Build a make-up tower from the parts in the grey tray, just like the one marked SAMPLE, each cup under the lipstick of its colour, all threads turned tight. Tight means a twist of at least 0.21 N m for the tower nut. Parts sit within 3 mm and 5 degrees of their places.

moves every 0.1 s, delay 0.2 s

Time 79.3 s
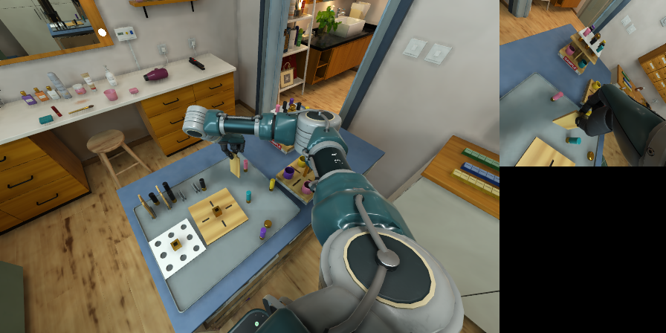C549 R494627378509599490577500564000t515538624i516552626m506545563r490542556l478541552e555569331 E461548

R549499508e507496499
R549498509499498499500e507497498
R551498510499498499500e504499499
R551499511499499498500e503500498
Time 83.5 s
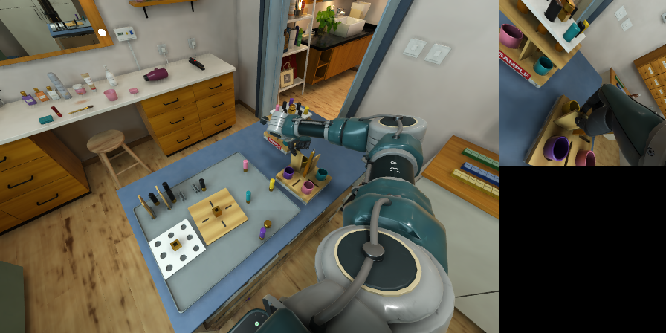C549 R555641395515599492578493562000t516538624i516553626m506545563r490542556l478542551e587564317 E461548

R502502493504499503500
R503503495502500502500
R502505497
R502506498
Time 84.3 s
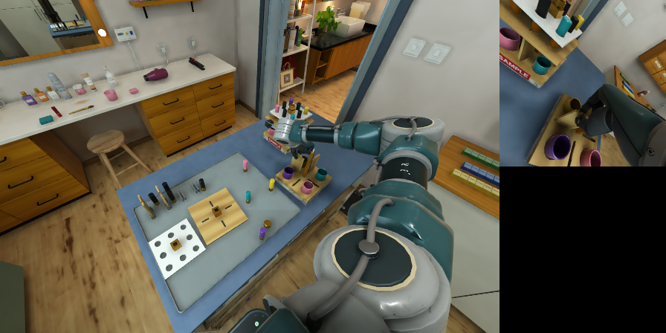C549 R556644393510599498578493562000t516538624i516553626m506545563r490542556l478542551e590563315 E461548

R500499497
hold
R501500498
hold
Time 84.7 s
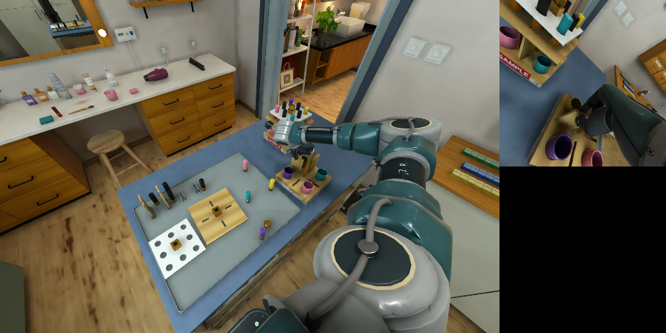C549 R556645393510599498578493562000t516538624i516553626m506545563r490542556l478542551e590564315 E461548

hold
R501500498
Rt503518493i503481492r500501500
Rt501508497i501491497
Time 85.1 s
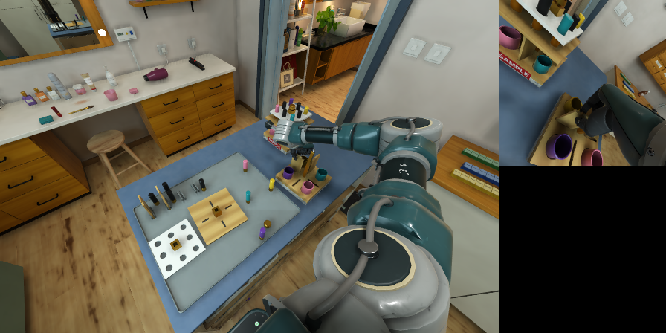C549 R556645393510599498578493562000t516538624i516553626m506545563r490542556l478542551e590564315 E461548

R502499498t500499500i499500500r500499500
Ri498501500r500499500
Rt500499500i500502500
Rt501499500
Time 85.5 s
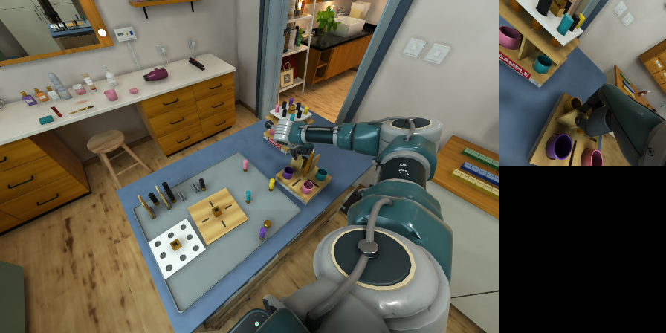C549 R556645393510599498578493562000t515536624i516554626m506545563r490542556l478542551e590563315 E461548

Rt500496500i499503499
Rt500492500i499510499m500500502r500498503l500498504
Ri499509499m500499507r500499506l500499503
Rt499497500i499507500m500500506r500499505l501498506
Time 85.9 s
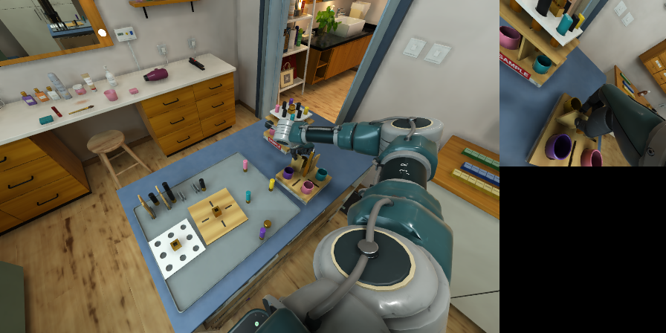C549 R556645393510599498578493562004t516532624i516558625m507545564r490542556l478541551e590563315 E461548

Rm500500503
R501495498m500500502r499501504l500500503
R501487498m500500502l500500502
R496479496501500501500i500499500l500500502
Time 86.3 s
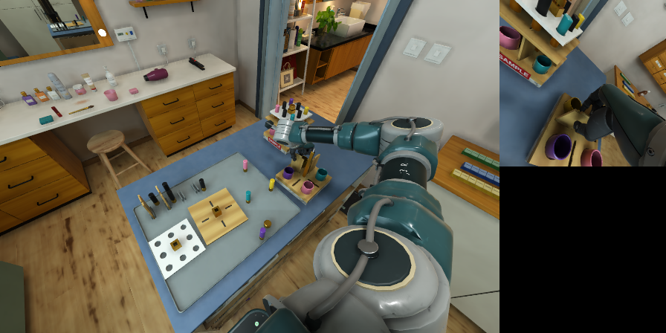C549 R556645393510599498578493562011t515529624i515565625m507544569r490541561l479539557e590563315 E461548

R487474493m500500502r500500502l501499502
R472479489m500500502
R457490485500500501500m500500502r500499501
R447499483m499500502
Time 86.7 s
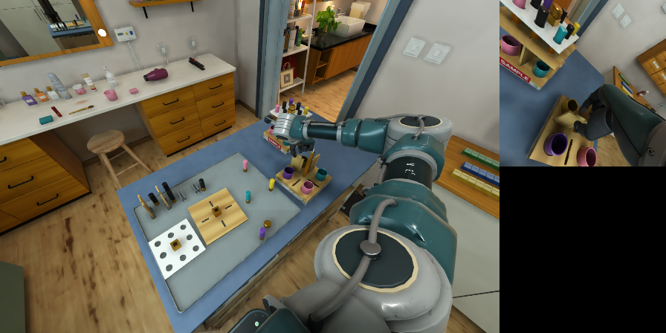C549 R550635391509600499578494562010t515529624i515564625m507544572r490541565l479539559e590562315 E461548

R446501481500500501500
R446501480500500502500e444521528
R446501479m500500501e442519526
R445500479500499502500e439520524
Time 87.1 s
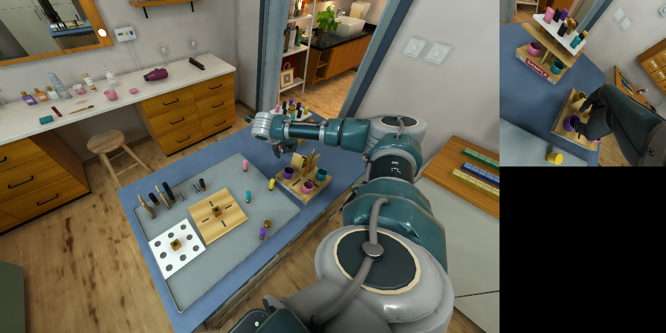C549 R531634385508600499578495562010t515529624i515564625m506543573r490541566l479539560e580566321 E461548

R444501478e437520521
R443500478500499502500e433519519
R443500478e432519515
R443500477500498502500e430517512
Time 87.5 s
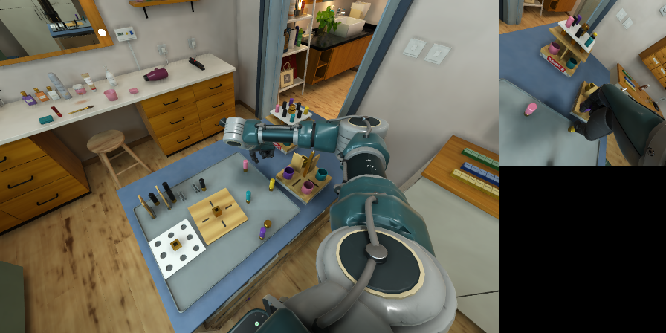C549 R508635378506600499579496562010t515529624i515564625m506543574r490541566l479539560e565571327 E461548

R443501476500498502500e429515508
R443500475500498502500e428513504
R442499474500498503500e428512500
R441499473500497503500e426508497
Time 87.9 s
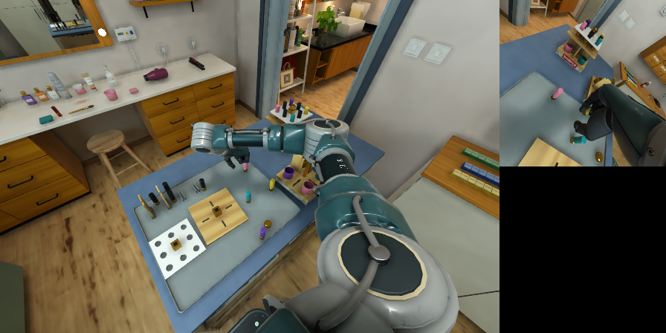C549 R486635371504600499579498562010t515529624i515564625m506543574r490541566l479539560e546576330 E461548

R441499473
R441498472500496503500
R440498470
R439498468500495504500
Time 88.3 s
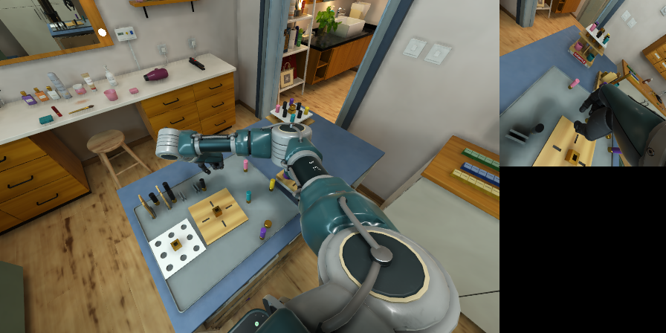C549 R460635363502600499579499562010t515529624i515564625m506543574r490541566l479539560e526578329 E461548

R438497465500494504500
R436495463500493504500e423494467
R434494460500492504500e421489460
R436496458500490505500e425489455
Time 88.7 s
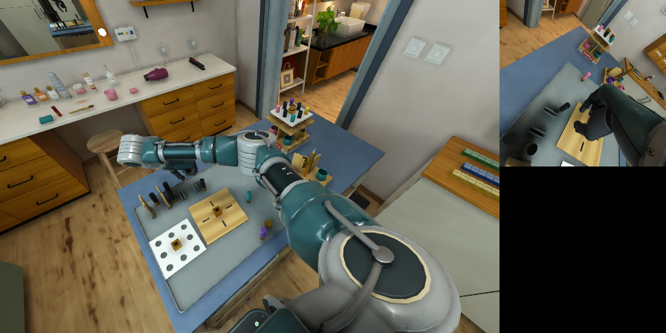C549 R438635356500600499579500561010t515529624i515564625m506543574r490541566l479539560e504579322 E461548

R442501454499488505500e430489451
R455505456498488505500e442490454
R469505460
R478503461498486506500
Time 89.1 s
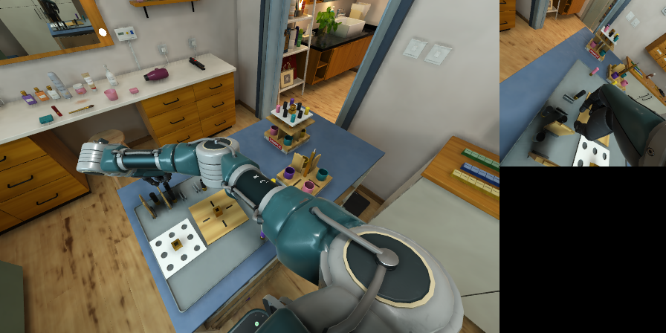C549 R421638351500600500579501561010t515529624i515564625m506543574r490541566l479539560e487575313 E461548

hold
R480495457
hold
hold
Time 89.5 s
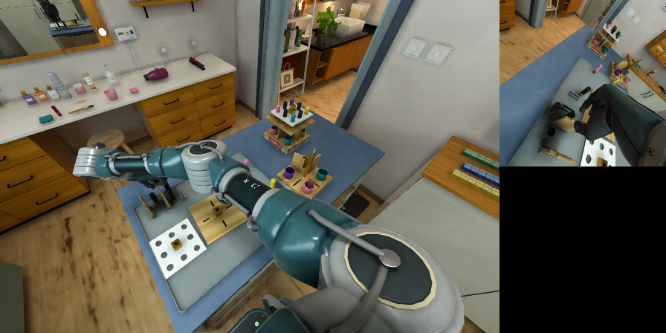C549 R420641352499600500580501560010t515529624i515564625m506543574r490541566l479539560e485576311 E461548

R478494456
R477497453497484504500
R476503452496484504500
R475508452496484505500
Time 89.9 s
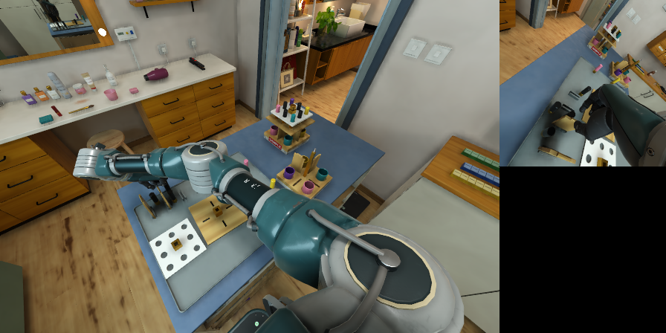C549 R420641351499600500580501560010t515529624i515564625m506543574r490541566l479539560e485577311 E461548

R477509454
R478505454t500499500
R478500454t500504500i500495500
R476496454
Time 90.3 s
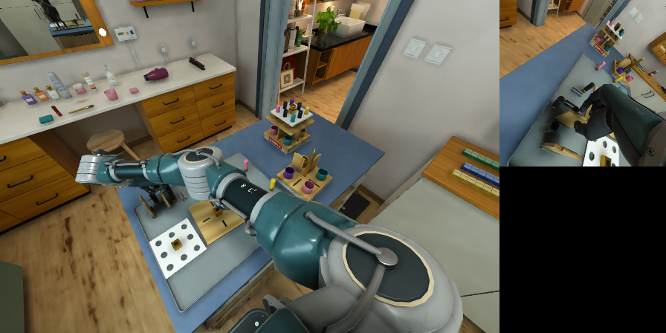C549 R419648350499600499579501561010t515529624i515564625m506543574r490541566l479539560e483579308 E461548

Ri500495500
Rt500503500i500495500
R476490452t500503500i500495500
Rt500503500i501495500
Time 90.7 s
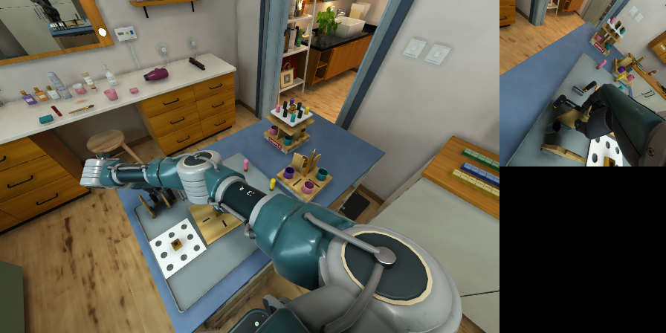C549 R419650350500600499580501560004t515533624i516559626m506543574r490541566l479539560e483580307 E461548

Rt500503501i501494500
R475490452t500503501
Rt500501500i500498499
Rt501509496i501491496m500500499r500500499l500500499
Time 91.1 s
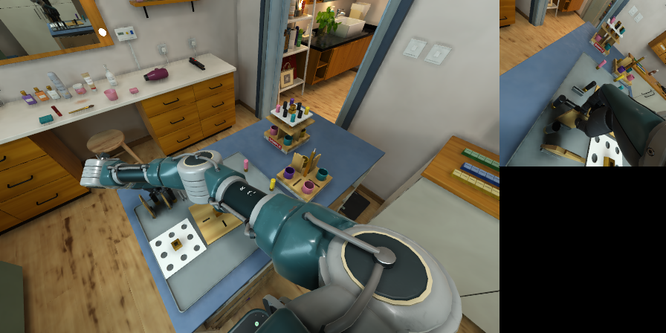C549 R419650350500600499580501560000t515535625i516554626m506543574r490541566l479539560e483580308 E461548

Rt502517493i503484493m500500497r500500497l501500497
Rt503523490i504482491
Ri503484492m500500497r500500497
R475486454m500500497r500500497l501500497
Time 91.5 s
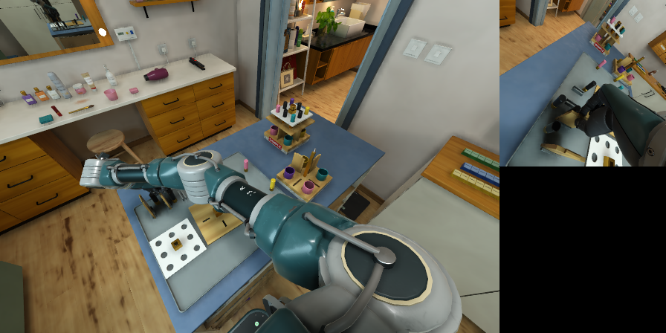C549 R419649350499600499580501560000t515534625i518550625m506544572r490541564l479539558e483580308 E461548

R474480455t503521492i504482491m500500497
R472471451497482506500m500500497r500500497
R479465455497484506500m500500497r500501497l500500498
R490463463498487505500
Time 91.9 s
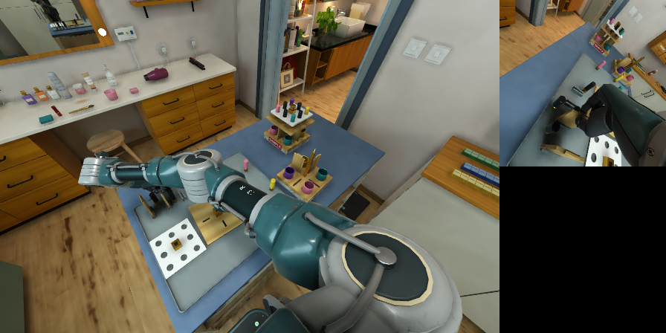C549 R419647351499600499580501560000t515537624i517552625m506544569r490540561l479539555e483578309 E461548

R503463469499489504500m500500497r500501497l500501498
R511462469499490503500
R523468471499491503500e512489512
R537477474499492502500t503519492m500501498r500501499l500501499e522482519
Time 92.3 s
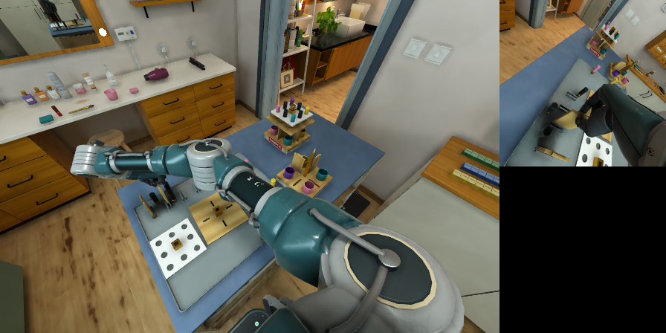C549 R424634351499600500580501560000t515537624i516552625m506544565r490541557l479540552e492575317 E461548

R548485476500493501500e530478521
R552490479500495501500e532480518
R554492481500496500500e529478514
R555493484500497500500e530473512
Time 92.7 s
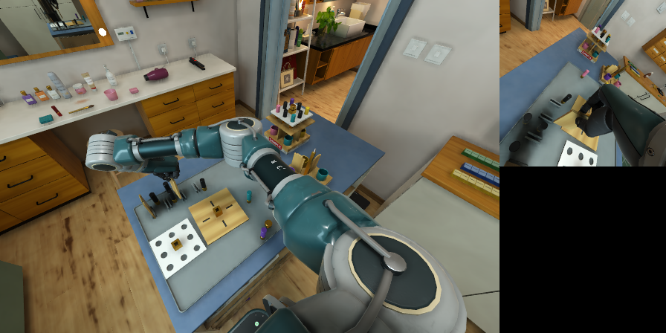C549 R442626349498600502579500561000t515537623i517552625m506545563r490542556l478541551e512567329 E461548

R555493487500498500500e529469509
R556494491500499500500e528468506
R557493493
R557493494500500499500
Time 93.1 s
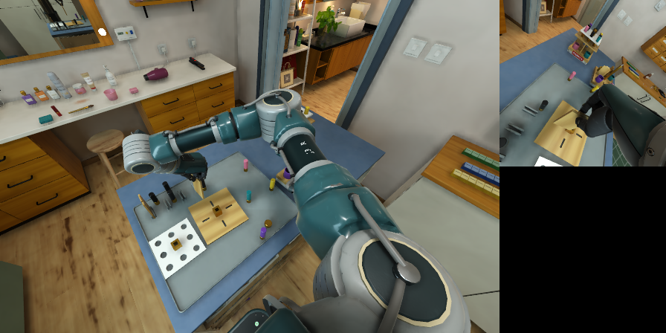C549 R467622346496600505579500562000t515537623i517552625m506545563r490542556l478541551e532553334 E461548

R557494496501500499500e535495498
R556493499501500500500e536493495
R555492502501500500500
R555492504
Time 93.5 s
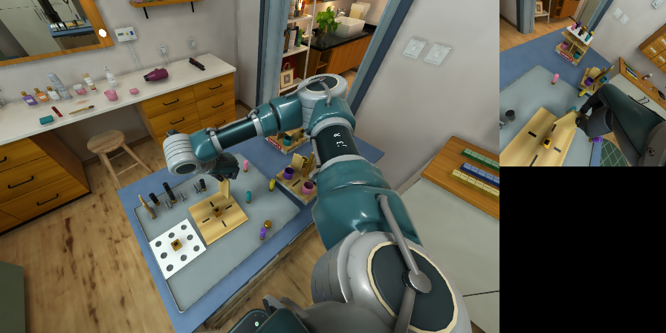C549 R490619346495600506578500562000t515537623i517552625m506545563r490542556l478541551e555548332 E461548

R555493506501501500500
R556493507
R555493509502500500500e535502481
R554493511e533503479
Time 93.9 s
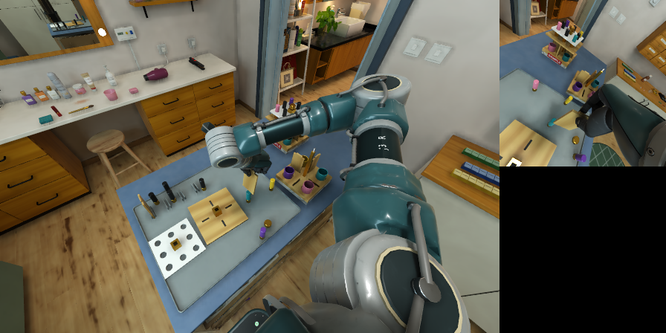C549 R510615348495600507578500562000t515537623i517552625m506545563r490542556l478541551e581549322 E461548

R554493513502500500500
R554493514
R554492516501500500500
R553492517501500500500
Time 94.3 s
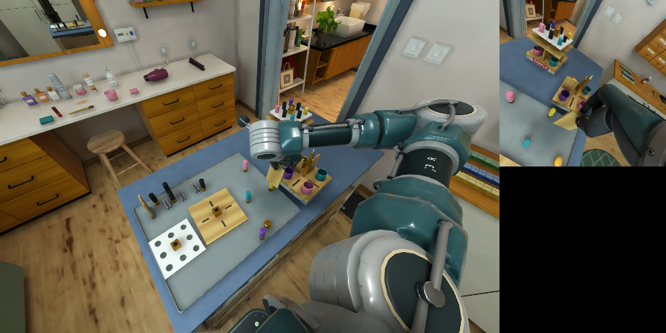C549 R532613354494599510578498562000t515537623i517552625m506545563r490542556l478541551e602554305 E461548

R553493517502500500500
R553495517502500501500
R552502517
R550511517502500501500e498501503
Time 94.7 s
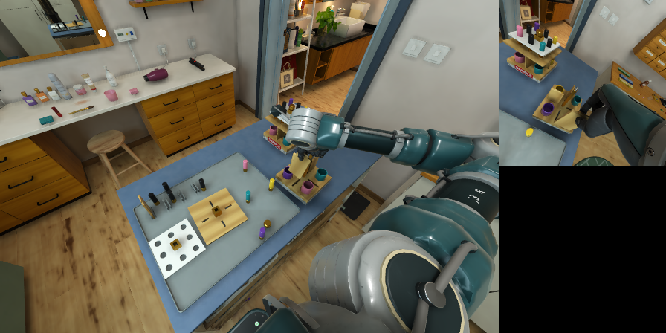C549 R554610362494599512578497562000t515537623i517552625m506545563r490542556l478541551e613559286 E461548

R541525515
R530536512t505519492r499501499l500501500
R517540508
R507537504
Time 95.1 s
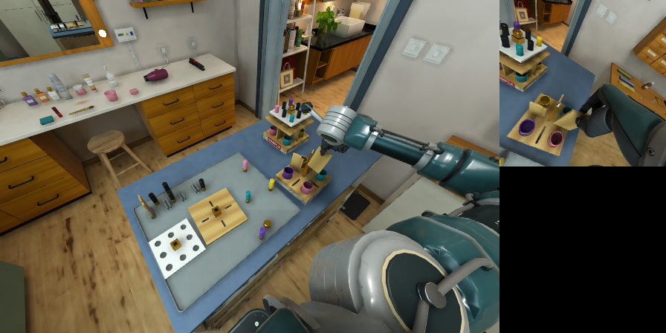C549 R573616370493599514578497562000t515537623i517552625m506545563r490542556l478541551e617561278 E461548

R501528500
R500518498
R500510497
hold
